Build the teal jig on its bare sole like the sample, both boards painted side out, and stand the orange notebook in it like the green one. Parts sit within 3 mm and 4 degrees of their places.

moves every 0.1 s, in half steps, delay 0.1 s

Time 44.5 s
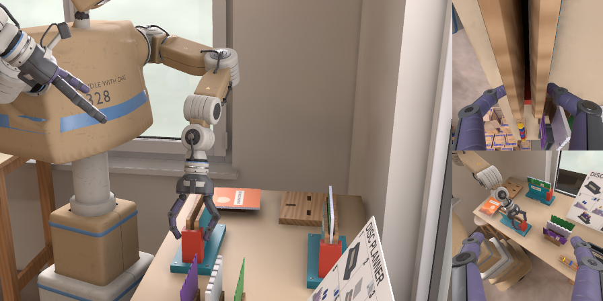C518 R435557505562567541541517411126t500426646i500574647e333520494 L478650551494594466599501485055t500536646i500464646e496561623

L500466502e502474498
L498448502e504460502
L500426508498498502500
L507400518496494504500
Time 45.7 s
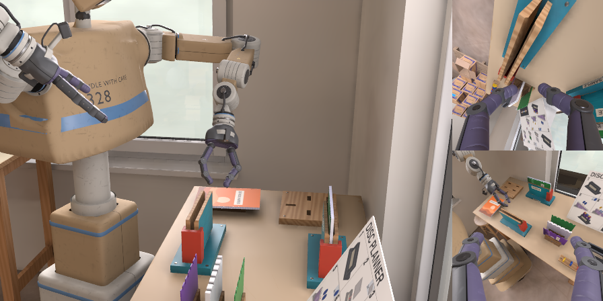C518 R435557505562567541541517411126t500426646i500574647e333520494 L496628588492578438585538537025t500522645i500480645e509560688

L549518630481456529500
L545520628483462527500t500501500
L541524630485468525500
L537528629487474523500
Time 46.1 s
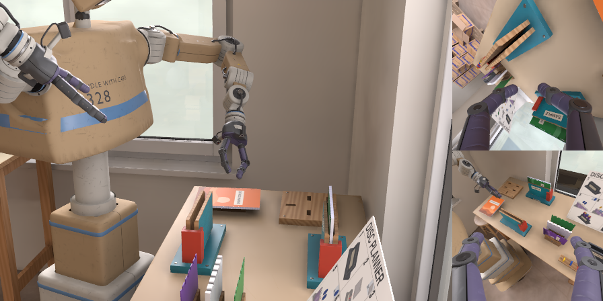C518 R435557505562567541541517411126t500426646i500574647e333520494 L506631614498568427560559554029t500523646i500478647e492562718

L531532625489478520500
L529536627491482518500
L525538625493486516500
L523538625493488514500
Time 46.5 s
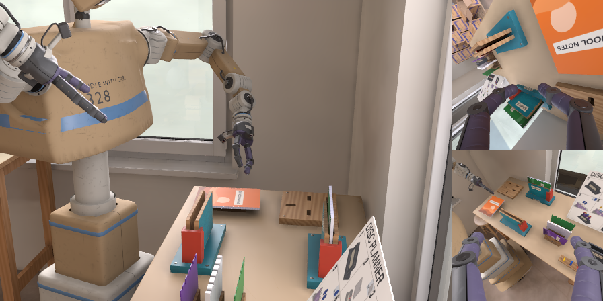C518 R435557505562567541541517411126t500426646i500574647e334520494 L513638640500562422543571556029t500523646i500477647e480559729

L513542624493484514500
L494544608492478512500
L470546587494472510500
L445546562496466506500
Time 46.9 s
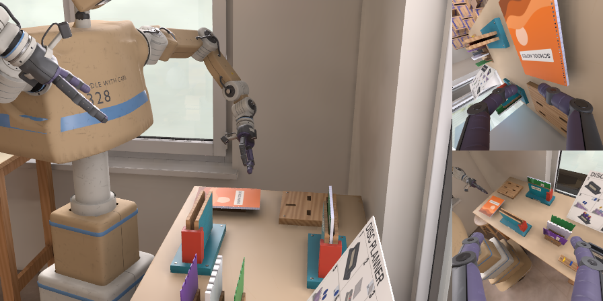C518 R435557505562567541541517411126t500426646i500574647e334520494 L514648665505558419528578557030t500523646i500477647e475559732

L429542535498462502500
L423538519500462500500
L434528509500468500500
L452518504498476500500
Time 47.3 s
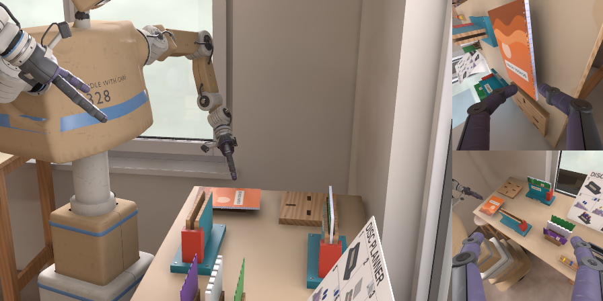C518 R435557505562567541541517411126t500426646i500574647e334520494 L500657672524558422511578561030t500523646i500477647e473561733

L472510501498486500500
hold
L498498500500498498500
hold
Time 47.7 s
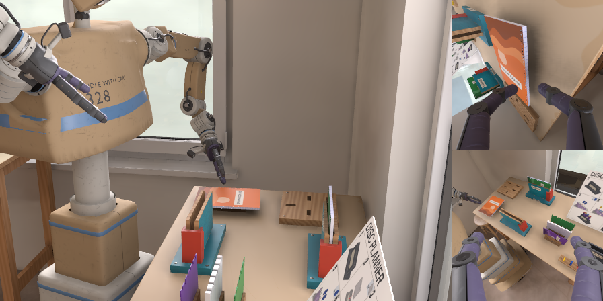C518 R435557505562567541541517411126t500426646i500574647e334520494 L496659673531557424505579561030t500523646i500477647e473563732

hold
L502504490
L505512480
L511520468
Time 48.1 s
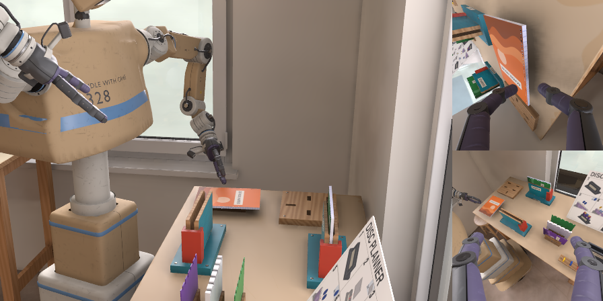C518 R435557505562567541541517411126t500426646i500574647e334520494 L496660671531557424505579561030t500523646i500477647e473565732

L516522461
L514516461
L513508465t500495500i500505500e517514485
L509500472
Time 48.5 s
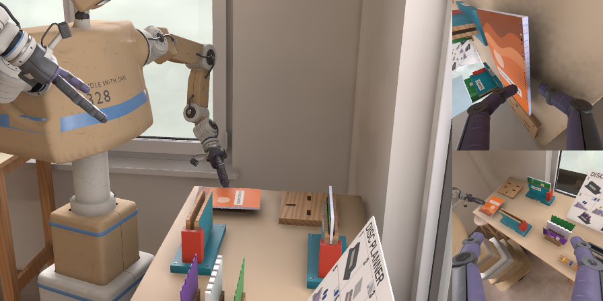C518 R435557505562567541541517411126t500426646i500574647e334520494 L499664664531557424505579561029t500523646i500477647e477570729

L507498476t500495500i500505500
L504498488t500495500i500505500
Lt500501500i500505500
Lt500501500i500505500
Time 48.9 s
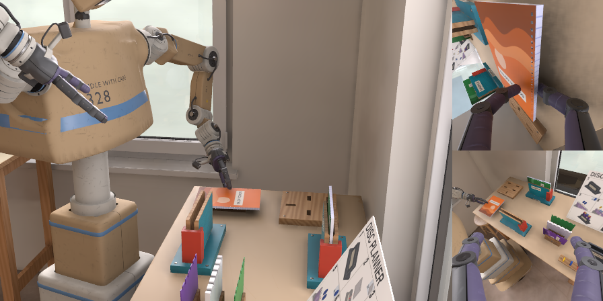C518 R435557505562567541541517411126t500426646i500574647e334520494 L501665660531557424505579561018t500517646i500483647e478571728

Li500505500
Li500505500
Li500505500
Li500505500
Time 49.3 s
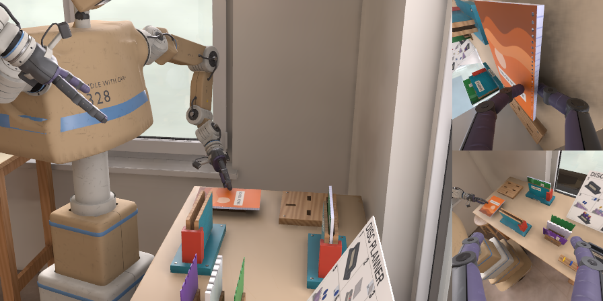C518 R435557505562567541541517411126t500426646i500574647e334520494 L501664660531557424505579561014t500520646i500489647e478571728

Li500505500
Lt500498499i500502499
Lt500489496i500514493
L498490498t500480492i500526484
L498478496t500475488i500534477
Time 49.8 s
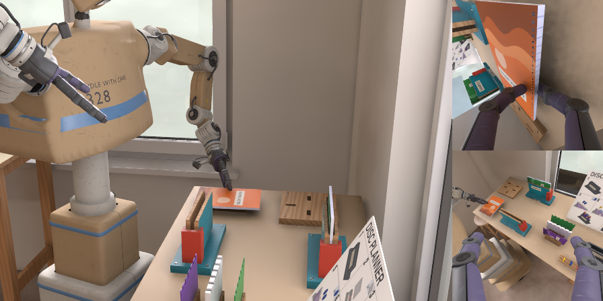C518 R435557505562567541541517411126t500426646i500574647e334520494 L501664660531557424505579561009t500517646i500492647e478570728

L498462492
L498450488i500534477
L503442484502504500500t500481491
L515438479502510498500i500533478
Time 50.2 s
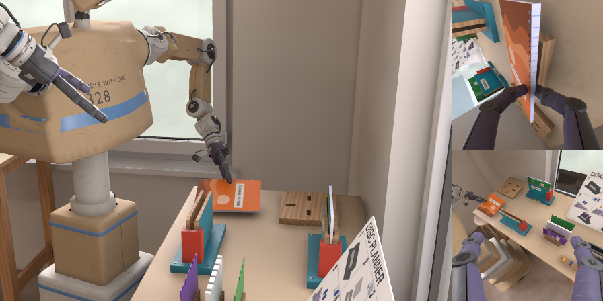C518 R435557505562567541541517411126t500426646i500574647e334520494 L501655657531557424506579561002t500513644i500494645e475563731

L531428473502520496500
L549416464504532494500
L554402452506544490500
L545390438507552484500
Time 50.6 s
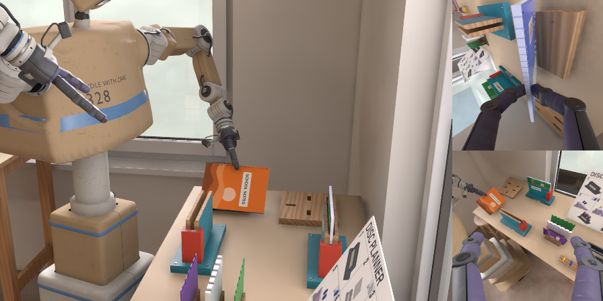C518 R435557505562567541541517411126t500426646i500574647e334520494 L510639650517558420522576561000t500511643i500494646e472555734

L523388425509556478500
L497394416511556476500t500485493i500533477
L476398407513558471500
L466406403515560469500
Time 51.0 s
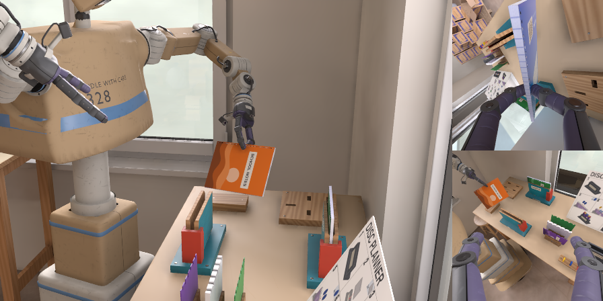C518 R435557505562567541541517411126t500426646i500574647e334520494 L511617633496564423558564550000t500511643i500495646e480555729

L458418396517562465500e599490418
L451430388519564463500e611480385
L445446386520562461500e606464359
L439460384522562459500e595452334
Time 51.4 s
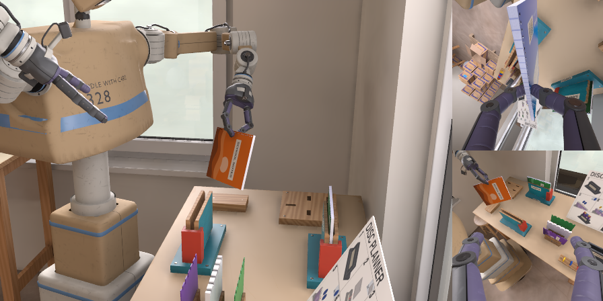C518 R435557505562567541541517410126t500426646i500574647e334520494 L501603611482576438589540524000t500511643i500495646e501551707

L435472385522562459500e570440311
L433480387522560459500e542434302
L436490397519550465500
L442502410513536475500t500485494i500533476
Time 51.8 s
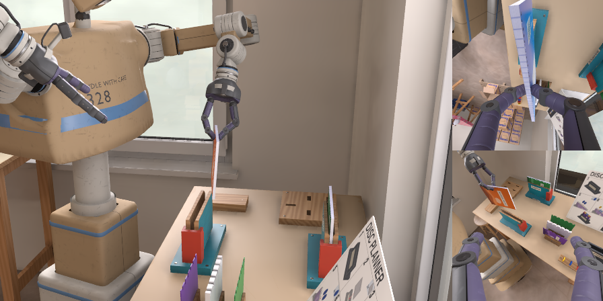C518 R435557505562567541541517410126t500426646i500574647e333520494 L489600588485590459599512488000t500511643i500495646e511538669

L455510434505520486500
L470512457502510494500
L483508479
L492504492
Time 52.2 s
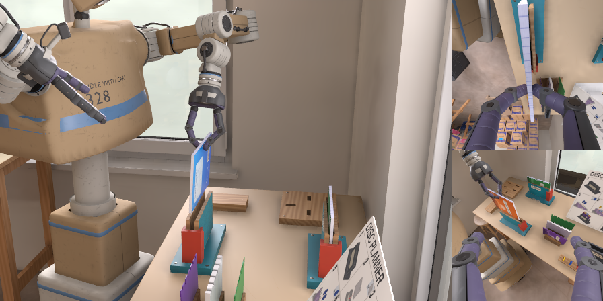C518 R435557505562567541541517411126t500426646i500574647e333520494 L482602577486592464598506479000t500512644i500495646e509537653

hold
hold
L498496504
L498496504498500498500
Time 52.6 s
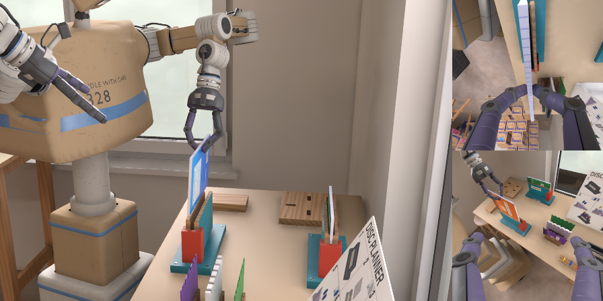C518 R435557505562567541541517411126t500426646i500574647e333520494 L482603576486592463598506479000t500512644i500495646e509537652

L496498506498498494500
L494502506498496492500
L494502508500496490500e496486494
L496500506500496492500e494480494
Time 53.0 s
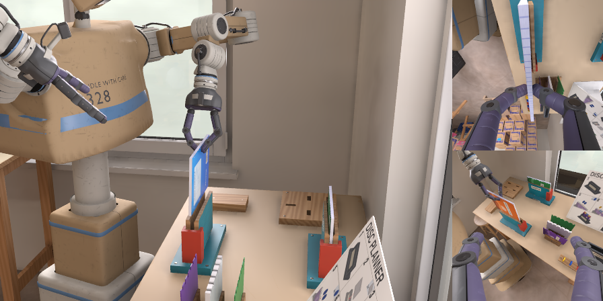C518 R435557505562567541541517411126t500426646i500574647e333520494 L481603577492592462598501481000t500512644i500495646e509536652

hold
L498498504
hold
hold
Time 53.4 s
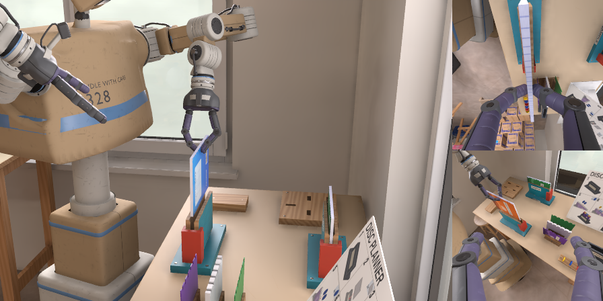C518 R435557505562567541541517411126t500426646i500574647e333520494 L481604577494592462598499482000t500512644i500495646e509534652

hold
L498496502498500500500
L496500502
L498508504498500498500
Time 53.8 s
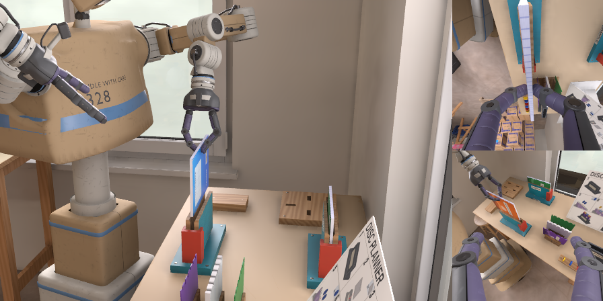C518 R435557505562567541541517411126t500426646i500574647e333520494 L481604577494592461598499482000t500512644i500495646e509535652

L498516504
L498520504
L498520504
L500510504
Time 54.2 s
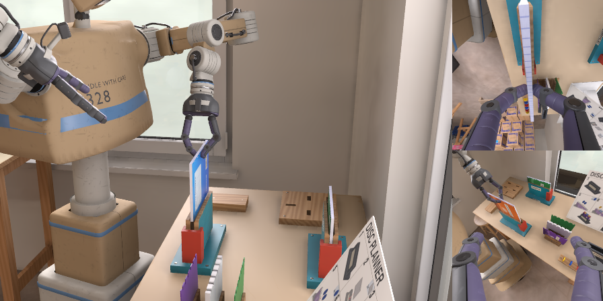C518 R435557505562567541541517411126t500426646i500574647e333520494 L481608577494592461598498482000t500512644i500495646e509538651

Li500533475
hold
L498498502
hold
L498510502
L498524500
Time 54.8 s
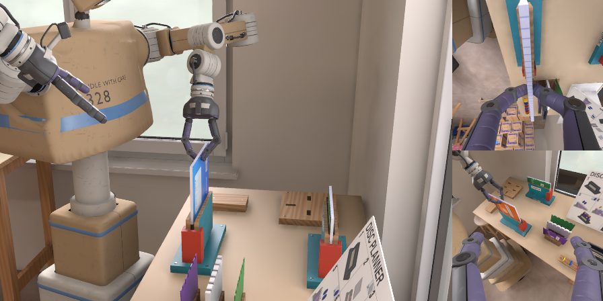C518 R435557505562567541541517411126t500426646i500574647e333520494 L481609577495592461598498482000t500512644i500495646e509539651

L498546500
L500564500
L498572500
L498570500500498500500
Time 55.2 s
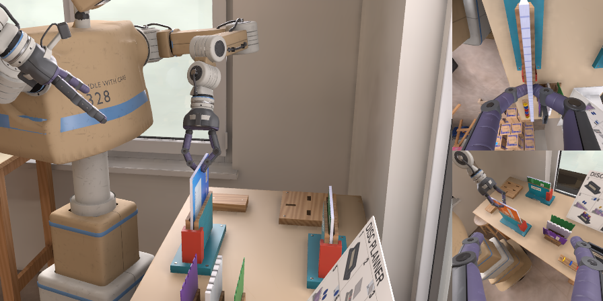C518 R435557505562567541541517411126t500426646i500574647e333520494 L481620576494592461598498482000t500513644i500495646e510548650

L498556502
L498536502
L498522502
L498516502
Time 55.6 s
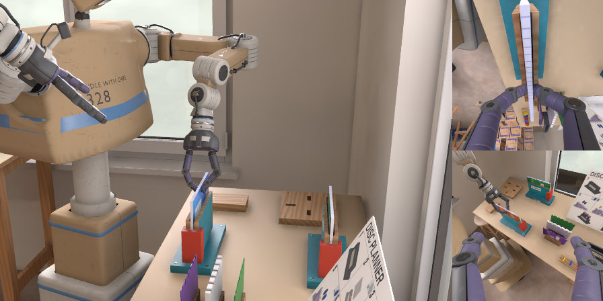C518 R435557505562567541541517411126t500426646i500574647e333520494 L481631576494592461598498482000t500513644i500495646e510555649

L500508504
L500500504
hold
hold
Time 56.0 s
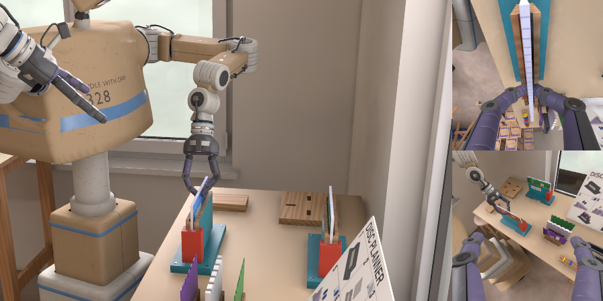C518 R435557505562567541541517411126t500426646i500574647e333520494 L481633576495592461598498482001t500513644i500495646e510556649

Lt500492497i500519489
Lt500501500i500501500
Lt500502500i500498500
Lt500504500i500496500
Lt500506501i500489500
Lt500508501i500487500
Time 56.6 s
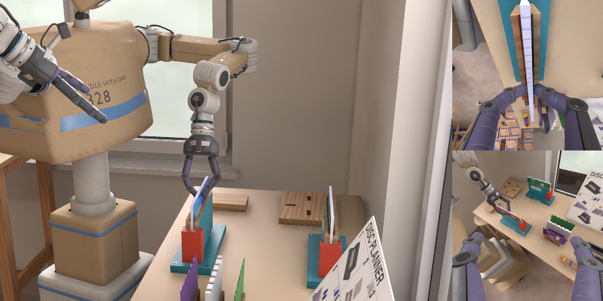C518 R435557505562567541541517411126t500426646i500574647e333520494 L481633576495592461598498482010t500517645i500491646e510556649

L498496502t500504501i500491500
L498488502t500498501i500496501
L498478502t500503501i500493501
L500464502t500507501i500490501
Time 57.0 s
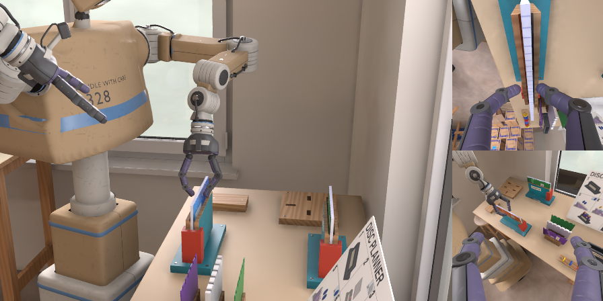C518 R435557505562567541541517411126t500426646i500574647e333520494 L481631576495592461598498482022t500520646i500481647e510555649

L500452504t500508500
L505436516494500500500e505454526
L513422531488500500500e512456560
L520422543484500503500t500501500e514466586
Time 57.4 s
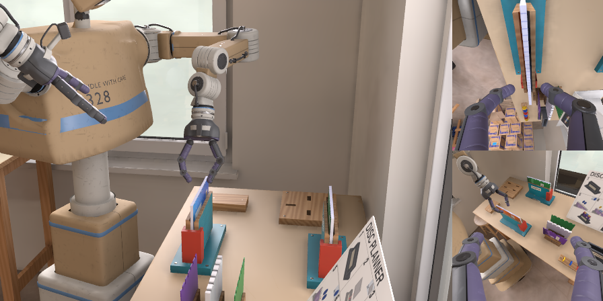C518 R435557505562567541541517411126t500426646i500574647e333520494 L482619579495590457598497483039t500528646i500473647e511546655

L522436549484502503500
L518454541486502503500
L511470526490500502500
L504484512
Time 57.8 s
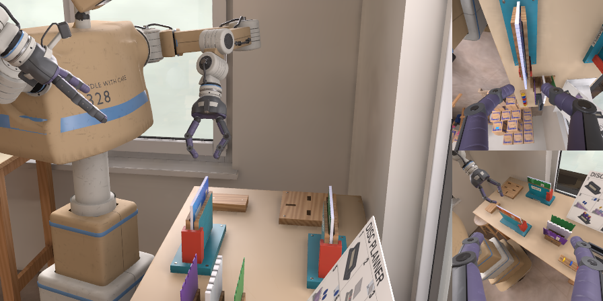C518 R435557505562567541541517411126t500426646i500574647e333520494 L486609586493586449598497483039t500528646i500473647e512544671

L500494506
hold
hold
hold
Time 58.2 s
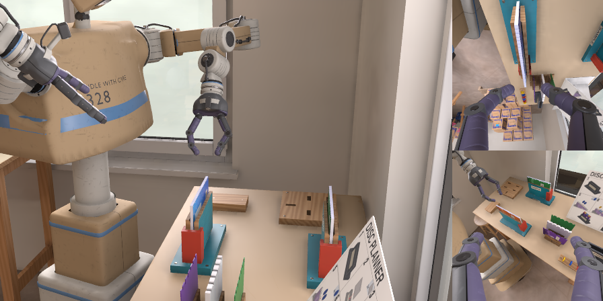C518 R435557505562567541541517411126t500426646i500574647e333520494 L486608587493585448598497483039t500528646i500473647e512544672

hold
hold
hold
hold
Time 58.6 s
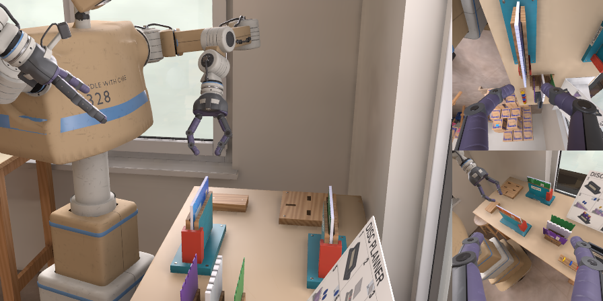C518 R435557505562567541541517411126t500426646i500574647e333520494 L486608587493585448598497483039t500528646i500473647e512544672

hold
hold
hold
hold
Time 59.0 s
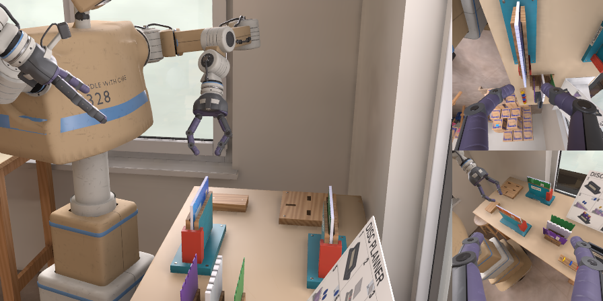C518 R435557505562567541541517411126t500426646i500574647e333520494 L486608587493585448598497483039t500528646i500473647e512544672

done
